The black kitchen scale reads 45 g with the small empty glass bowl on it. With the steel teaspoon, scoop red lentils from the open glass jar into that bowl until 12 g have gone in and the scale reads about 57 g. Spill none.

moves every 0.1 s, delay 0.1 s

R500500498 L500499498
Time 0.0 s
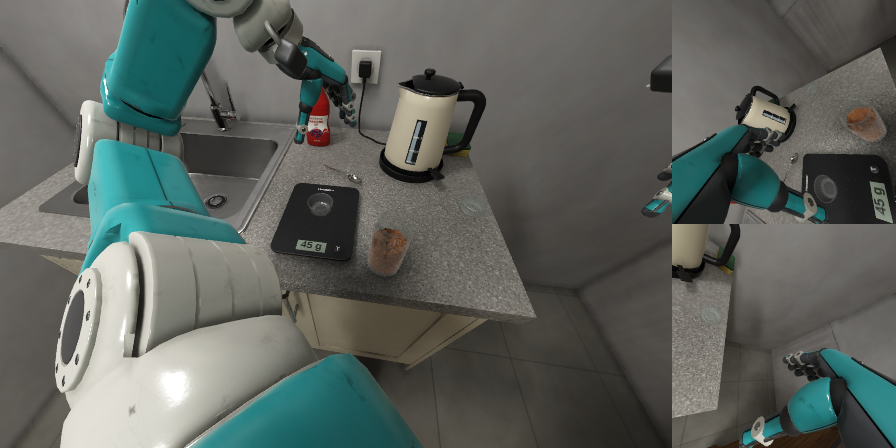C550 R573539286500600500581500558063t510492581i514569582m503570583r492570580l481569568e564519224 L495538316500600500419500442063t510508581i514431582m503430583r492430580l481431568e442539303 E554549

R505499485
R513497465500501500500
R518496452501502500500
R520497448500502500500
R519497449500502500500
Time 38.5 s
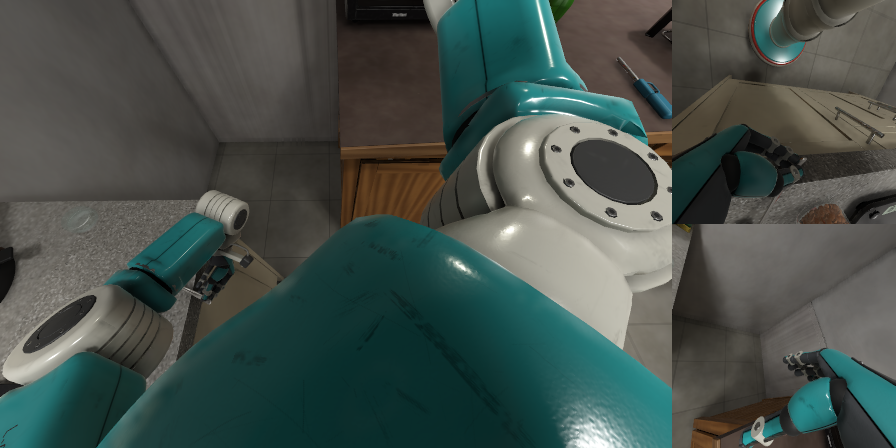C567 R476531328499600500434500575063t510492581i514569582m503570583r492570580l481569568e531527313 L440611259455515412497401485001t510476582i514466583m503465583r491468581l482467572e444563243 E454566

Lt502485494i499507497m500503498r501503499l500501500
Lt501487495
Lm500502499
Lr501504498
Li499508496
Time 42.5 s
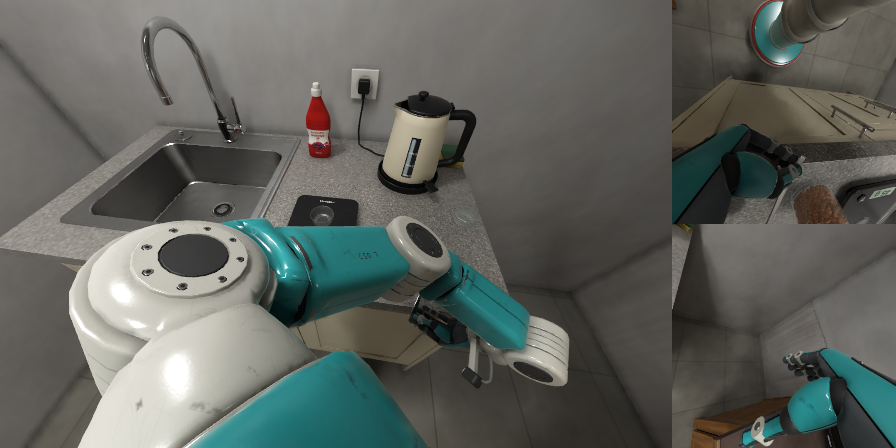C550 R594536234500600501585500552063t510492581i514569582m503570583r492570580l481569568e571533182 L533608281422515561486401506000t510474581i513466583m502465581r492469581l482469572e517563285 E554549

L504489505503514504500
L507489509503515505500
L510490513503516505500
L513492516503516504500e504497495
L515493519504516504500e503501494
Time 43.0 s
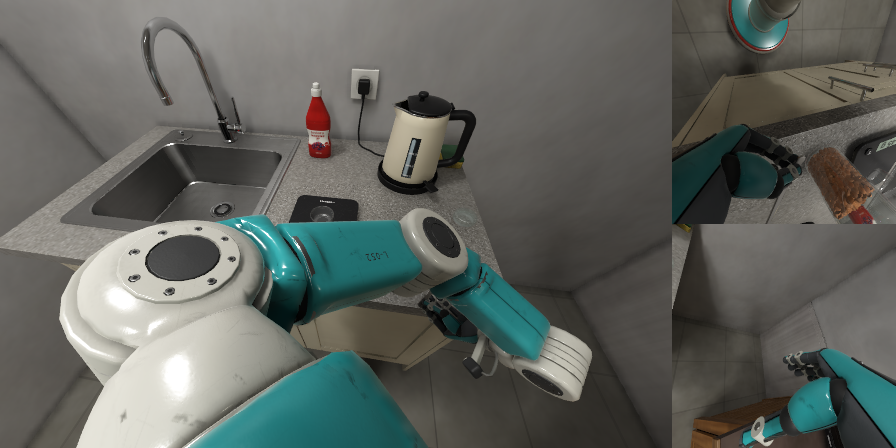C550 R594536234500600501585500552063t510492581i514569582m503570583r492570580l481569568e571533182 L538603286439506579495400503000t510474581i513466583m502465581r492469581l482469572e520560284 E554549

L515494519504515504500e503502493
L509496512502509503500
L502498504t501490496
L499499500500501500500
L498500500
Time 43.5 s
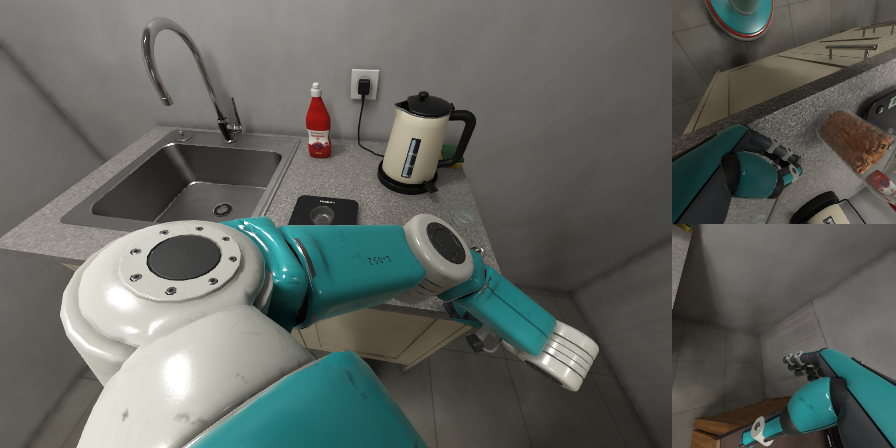C550 R594536234500600501585500552063t510492581i514569582m503570583r492570580l481569568e571533182 L544602292453500588500400500000t510474581i513466583m502465581r492469581l482469572e520560282 E554549

hold
R498499500 L497499500
R498495500e500496502 L497495500e499499499
R498487500e500488502 L498487500e497494498
R497480500e500482503 L497480500e498486497
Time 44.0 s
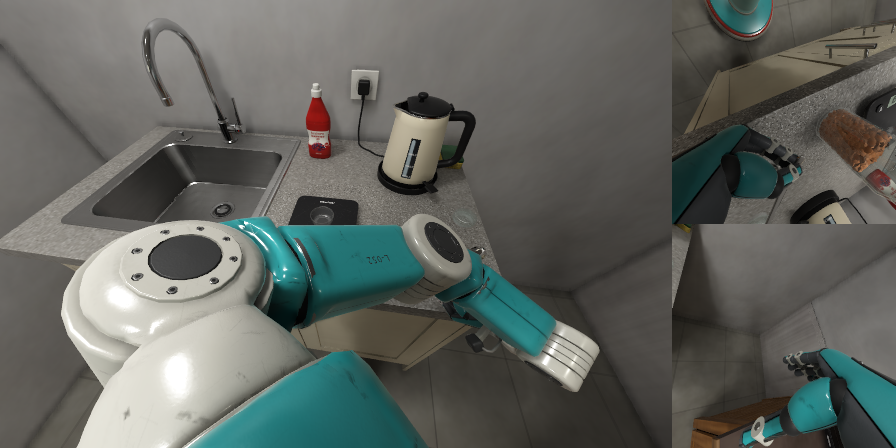C550 R594536234500600501585500552063t510492581i514569582m503570583r492570580l481569568e570533182 L544601292454500589500400500000t510474581i513466583m502465581r492469581l482469572e520561282 E554549

R497475500e500478504 L497475500e499480498
R498474500e500477504 L497473500e500477499
R498476500e500477503 L498475500e500477498
R498478500e500478502 L498477500e500478497
R498479500e500479502 L498479500e500480496
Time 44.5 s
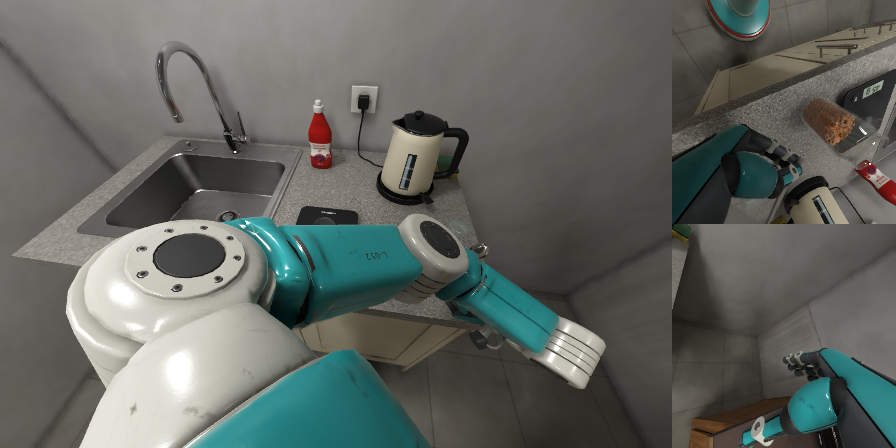C550 R595534234500600501585500552063t510492581i514569582m503570583r492570580l481569568e571533184 L545600293454500589500400500000t510474581i513466583m502465581r492469581l482469572e520562283 E554549

R498479500e500479502 L498479500e500480497
R498480500e500480502 L497480500e500481497
R498483500e500482501 L497483500e499483495
R498489500e500486499 L497489500e500488493
R498496500 L498496500
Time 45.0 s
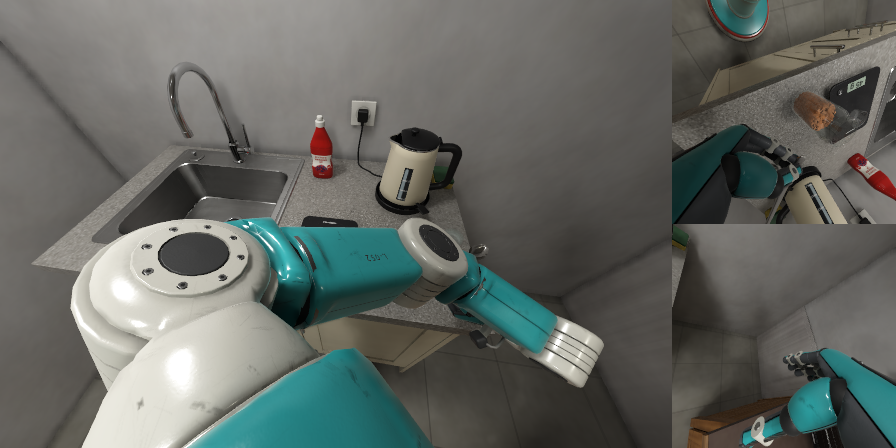C550 R596535235500600501585500552063t510492581i514569582m503570583r492570580l481569568e571533184 L546601293454500589500400500000t510474581i513466583m502465581r492469581l482469572e520563282 E554549

L498499500
hold
hold
hold
L499495504502505504500
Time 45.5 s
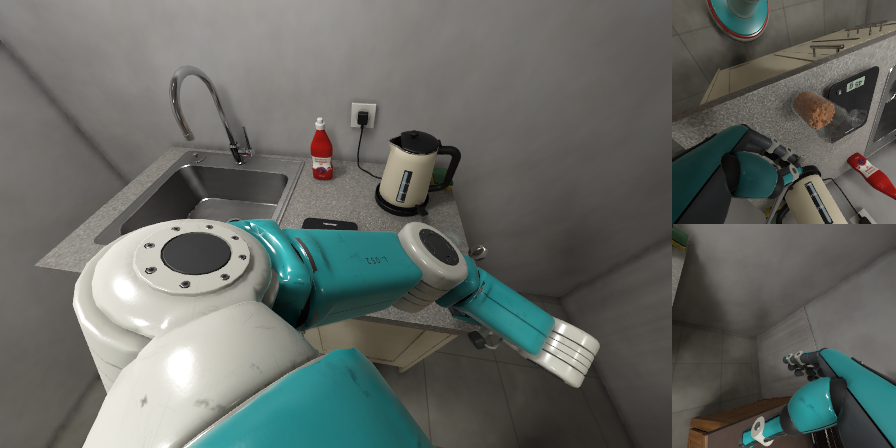C550 R596536235500600501585500552063t510492581i514569582m503570583r492570580l481569568e571533183 L546602293454500589500400500000t510474581i513466583m502465581r492469581l482469572e520563281 E554549

L500491508504511509500
L499490510505514511500e503493503
L499491511505514511500e503491504
L498491511505513511500e502491505
L497490510505513511500e501492506
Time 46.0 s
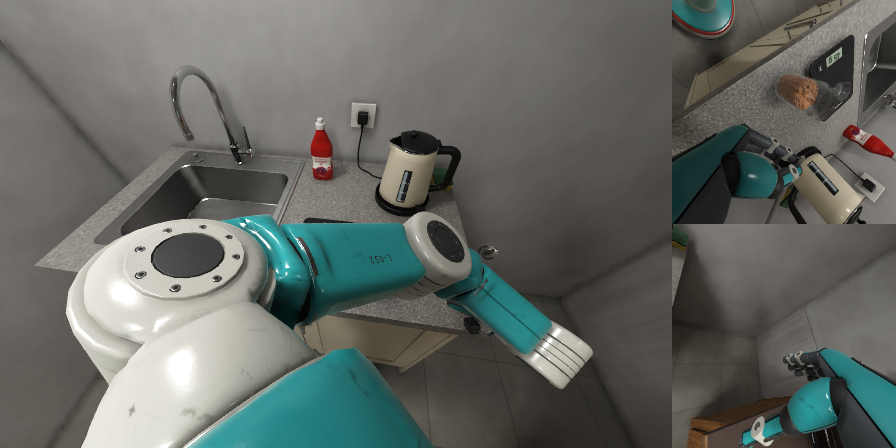C550 R596536235500600501585500552063t510492581i514569582m503570583r492570580l481569568e571533183 L547598298474487596516402490000t510474581i513466583m502465581r492469581l482469572e520560283 E554549

L496490510505513511500e499492508
L495491510505513511500e499491508
L495491510505513511500
L494491510505513511500
L493491510504513511500
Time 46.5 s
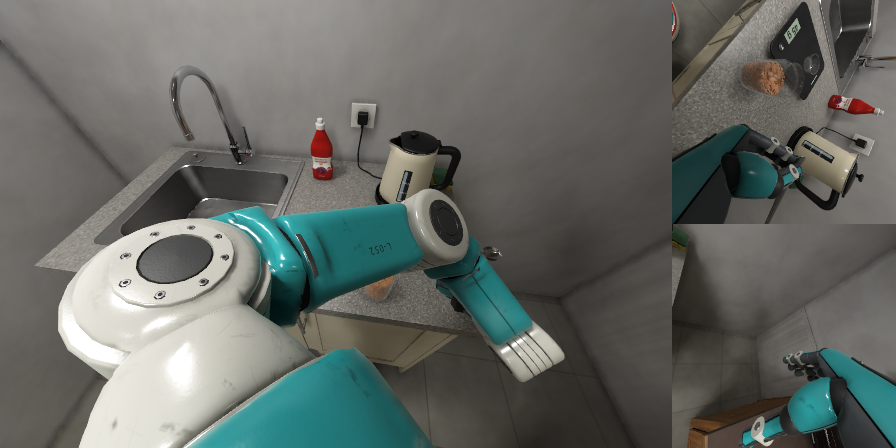C550 R596536235500600501585500552063t510492581i514569582m503570583r492570580l481569568e571533183 L547593303502475597532408475000t510474581i513466583m502465581r492469581l482469572e520556288 E554549

L493490510504513511500t500491497
L493491510505514511500
L492491510505514511500
L491491510505513511500t500489496
L490491510505513511500
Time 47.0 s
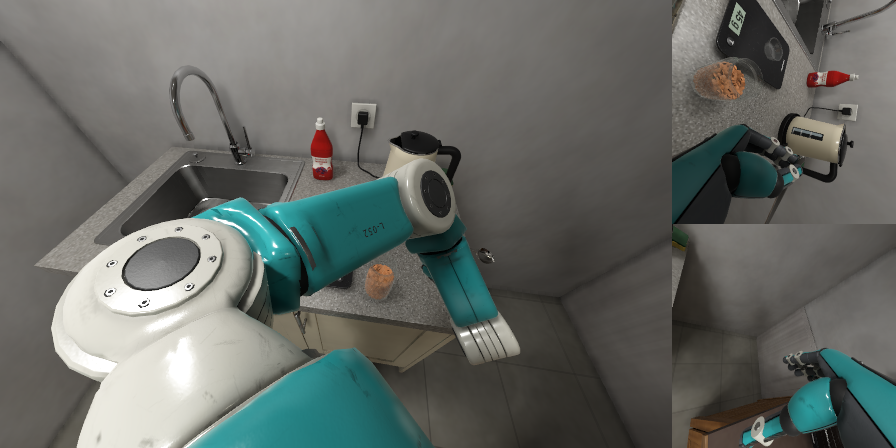C550 R596536235500600501585500552063t510492581i514569582m503570583r492570580l481569568e571533183 L545588309532470590541419458000t510474582i513466583m502465581r492469581l482469572e517550294 E554549

L490491510505513511500
L490491509505513511500
L488491509505513511500
L487491510505513511500
L486491510505513511500e483490515
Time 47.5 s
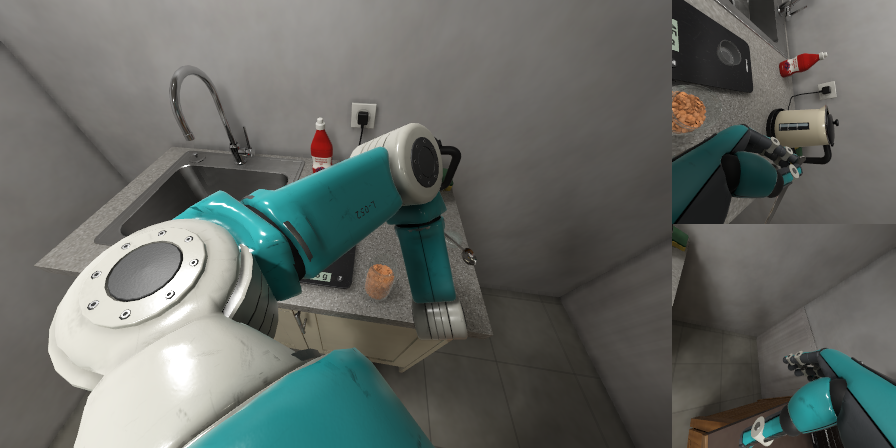C550 R596536235500600501585500552063t510492581i514569582m503570583r492570580l481569568e571533183 L540583314562472574544435438000t510474582i513466583m502465581r492469581l482469572e512541301 E554549

L485492510505514511500e474495520
L484492510504514511500e465500522
L484491510504513511500e458501522
L483491510505513511500e453501519
L482491509505513511500e448501515
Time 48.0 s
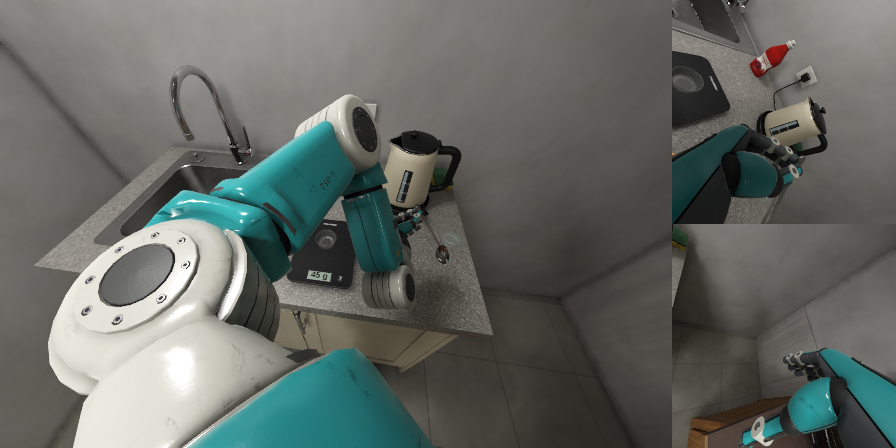C550 R596536235500600501585500552063t510492581i514569582m503570583r492570580l481569568e571533183 L534580318581481555540448424000t510474582i513466583m502465581r492469581l482469572e498540310 E554549

L481491509505514511500e444500509
L481491509505514511500e439499503
L480491509505514511500e436500495
L479491509506513511500
L479492508506513511500
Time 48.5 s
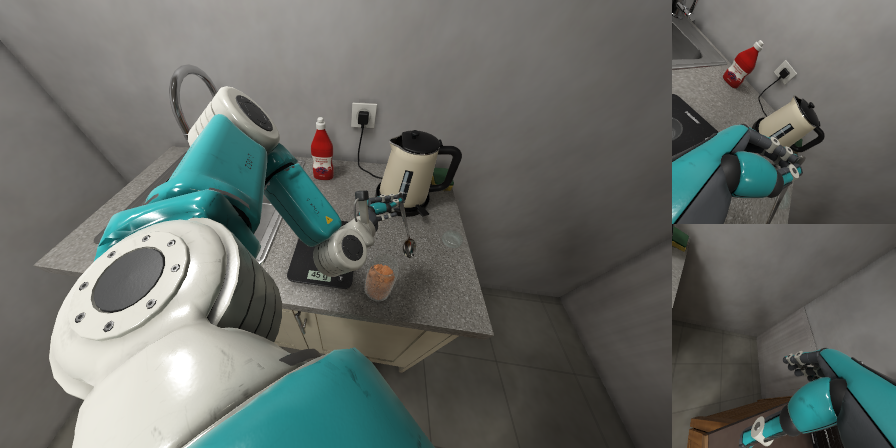C550 R596536235500600501585500552063t510492581i514569582m503570583r492570580l481569568e572533183 L525575323595495532528463411000t510474582i513466583m502465581r492469581l482469572e466540314 E554549

L480493507505513511500
L487495504503508507500
L494498500501503502500e490501493
hold
hold
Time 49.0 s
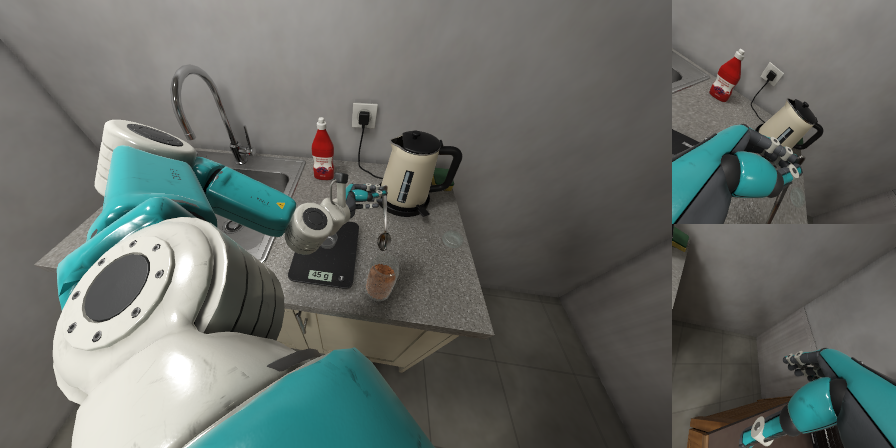C550 R597536235500600501585500552063t510492581i514569582m503570583r492570580l481569568e572533183 L519574326598505517518471406000t510474582i513466583m502465581r492469581l482469572e443544304 E554549

L501508496
L502517493501499500500
L502524492503499500500
L501529493504500500500e534507516
L501531494504500500500e529517510
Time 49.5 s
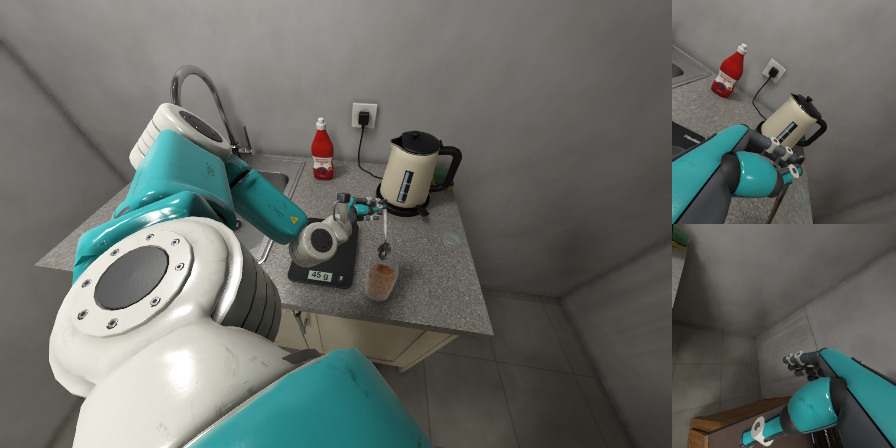C550 R596536235500600500585500552063t510492581i514569582m503570583r492570580l481569568e572533183 L520582323598505518519474405000t510474582i513466583m502465581r492469581l482469572e452542310 E554549

L500531494503500500500e524520506
L499527495e518517503
L499522497499500501500e513515500
L499514498498500500500t501489496i500509497r500501499e506510499
L499507498497500500500e502505499
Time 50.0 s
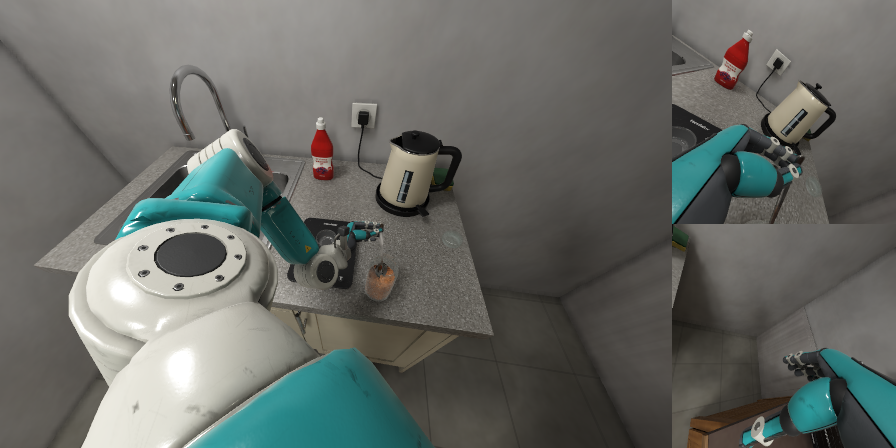C550 R596536235500600501585500552063t510492581i514569582m503570583r492570580l481569568e572533183 L520596322598504518519476405000t510474582i513465583m502466581r492470580l482469572e462551312 E554549

L499504498495500499500e499502499
L500502498494500499500t499489496i499510496m500503500l501501500e498501499
L500503499493500499500
L499503499492500498500
L499503500491500498500
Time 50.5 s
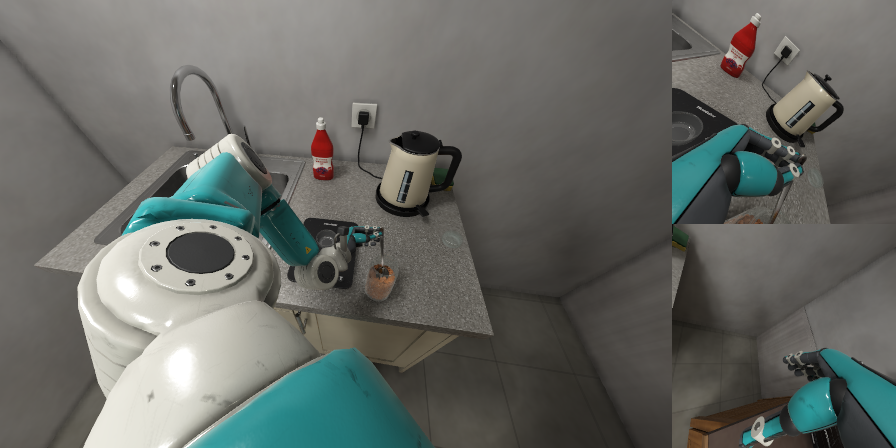C550 R596536235500600500585500552063t510492581i514569582m503570583r492570580l481569568e572533183 L520598321598504518518466408000t511474582i516466583m502467582r492470580l482470572e462552312 E554549

L498502502491500498500t499488495i497507497r500501499
L498500504491500498500
L498499504490500498500
L498499505489500497500i499509496m501503498
L498499506488500497500
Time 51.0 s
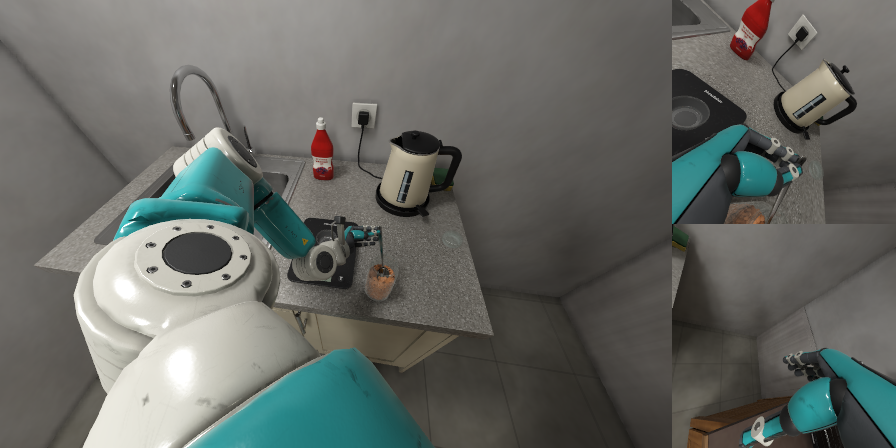C550 R596536235500600500585500552063t510492581i514569582m503570583r492570580l481569568e572533183 L520599323598504517517449416000t510474582i514466583m502466583r491470579l483470572e459550311 E554549

L497500508488500497500
L497501508488500497500i498507497
L498501507489500497500
L498501506489500498500
L498501506489500498500
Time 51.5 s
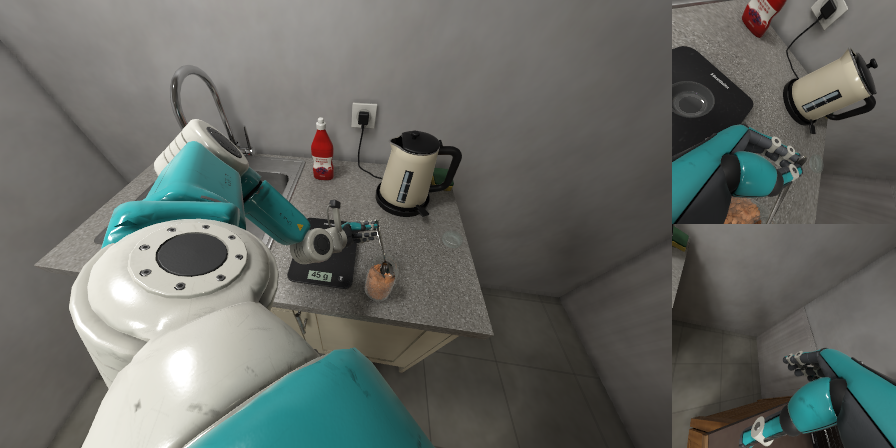C550 R596536235500600500585500552063t510492581i514569582m503570583r492570580l481569568e572533183 L519600328599503516513429430000t510474582i516467583m503466582r492470579l483470572e455547310 E554549

L497502507489500498500t501488495
L497503508488500497500
L497504509486500497500
L497505509484500496500
L497505509483500496500
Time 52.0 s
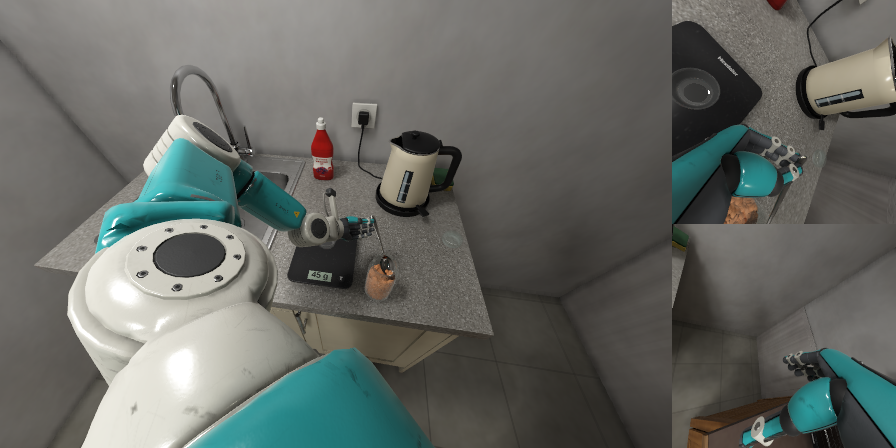C550 R596536235500600500585500552063t510492581i514569582m503570583r492570580l481569568e572533183 L518602332599502515510415448000t510474582i516466583m503466582r492470579l483470572e453546310 E554549

L498505509482500496500
L498504507482500496500
L498500504484500496500i497509496
L498497502487499497500
L498497500492499499500
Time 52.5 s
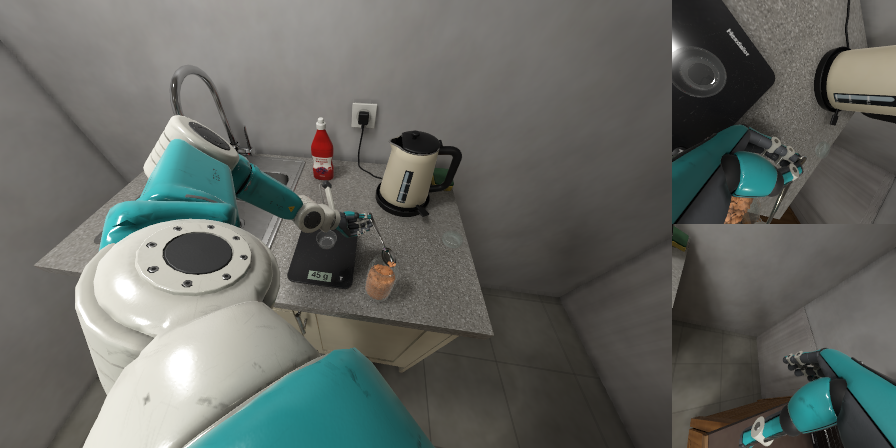C550 R596536235500600500585500552063t510492581i514569582m503570583r492570580l481569568e572533183 L517603336599500515504403478000t510474582i514466583m503466582r491470579l483470572e453546309 E554549

hold
hold
hold
hold
hold
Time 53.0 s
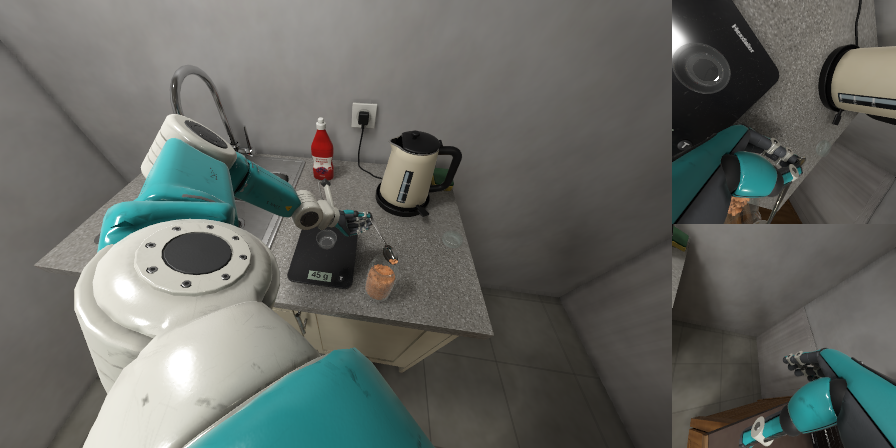C550 R596536235500600500585500552063t510492581i514569582m503570583r492570580l481569568e572533183 L517603337599501516504402481000t510474582i513466583m503466582r491470579l483470572e452545309 E554549

hold
hold
hold
hold
L500499499e500503499
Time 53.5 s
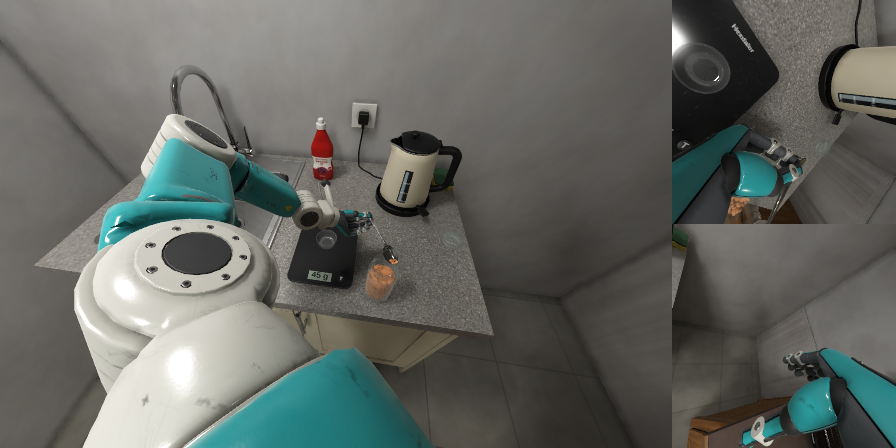C550 R596536235500600500585500552063t510492581i514569582m503570583r492570580l481569568e572533183 L517603337599501515504402481000t510474582i513466583m503466582r491470579l483470572e452545309 E554549

Le499504497
L497495498503500501500
L495491497506500504500t502489496i500508497m500504498r501502499
L494489496507500506500
L495488495508500507500
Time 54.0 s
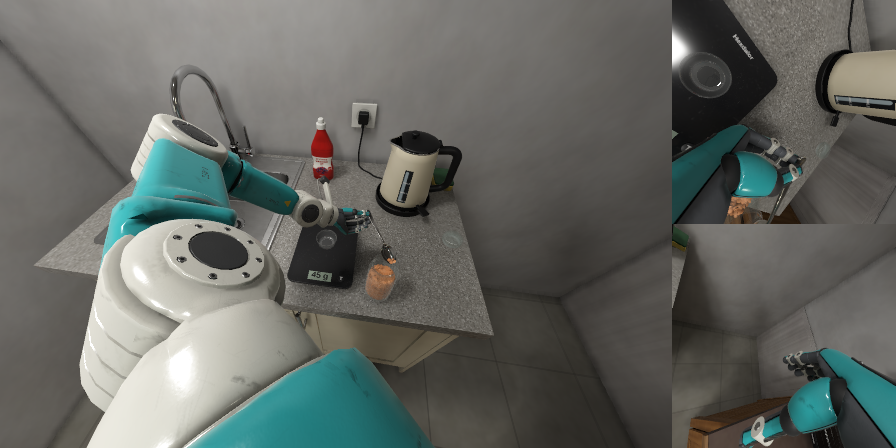C550 R596536235500600500585500552063t510492581i514569582m503570583r492570580l481569568e572533183 L516601336599504516507403475000t510474582i514466583m503466582r492470579l483470572e450545308 E554549

L497487494510500508500
L498488494512500509500
L501490493514500510500
L503492492515501510500
L504495490515502509500
